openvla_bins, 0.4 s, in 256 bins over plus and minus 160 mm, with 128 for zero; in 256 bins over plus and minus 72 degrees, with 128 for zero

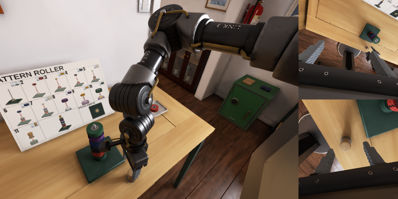R -66 230 506, -16 79 59, -49 -59 65, 69. L -331 -86 163, -11 78 62, 64 -42 64, 110. Camera 582, 11 -78 -62

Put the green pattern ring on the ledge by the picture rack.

98 61 121 108 104 154 160 128 128 128 128 128 128 255
